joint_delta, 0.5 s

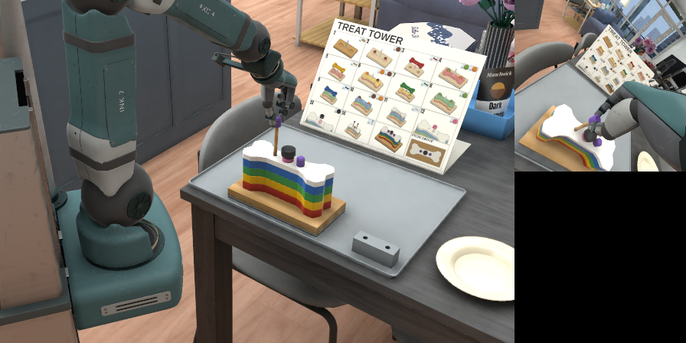R joints -29 -5 130 18 0, 431 225 212, -1 0 -100, 87 49 -1, 4, tips 15 33 124, 16 60 126, 7 44 63. Torso joints 518. Base. Camera -29 -864 834, 30 79 -54, 94 -35 2

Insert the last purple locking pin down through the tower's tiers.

R499565546388501496t502514496i502488495m500500500 B500500500
